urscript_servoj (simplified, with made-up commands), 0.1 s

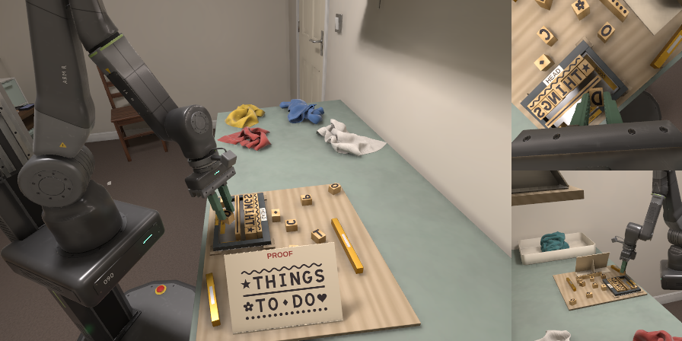R joints -40 28 129 -41 18 89, 373 140 86, 25 -5 -97, -19 -98 0, 21. Torso joints 432. Base. Camera 681 -294 519, -38 76 -53, 92 39 -9
servoj([-0.6993, 0.4862, 2.2457, -0.7123, 0.3175, 1.5597])
rq_move(205)
set_torso([0.432])
set_base([0.000, 0.000, 0.0000])

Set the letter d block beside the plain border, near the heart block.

servoj([-0.7606, 0.4750, 2.2938, -0.7518, 0.2044, 1.3070])
rq_move(212)
set_base([0.000, 0.000, 0.0001])
